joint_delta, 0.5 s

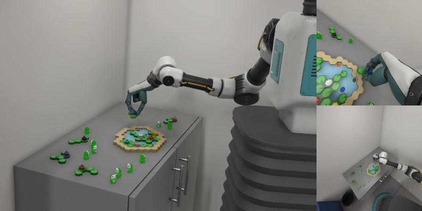R joints 3 44 102 27 -66 31, 474 -465 81, 4 2 -100, 94 -33 3, 8, tips 14 34 124, 24 56 125, 6 59 124, -10 42 56, -22 42 51. Torso joints 367. Base. Camera 390 1076 607, 0 -95 -31, -100 -2 7

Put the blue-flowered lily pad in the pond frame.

R427619515831621142492t502510497i499494498m500495498r500500500l500500500 B500500500
